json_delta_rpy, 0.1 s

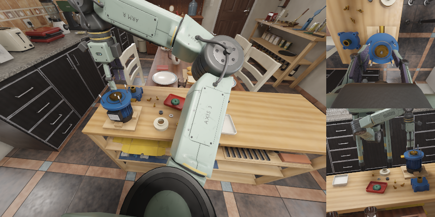R 605 230 243, 0 0 -100, -100 1 0, 61. Base. Head 5 47. Camera 235 7 490, 68 6 -73, 9 -100 0

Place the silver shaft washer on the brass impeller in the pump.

{"arm": {"position": {"x": 3.4, "y": -25.5, "z": -5.4}, "rotation": {"roll": 0.2, "pitch": 0.3, "yaw": -0.1}, "grip": 0.44}}
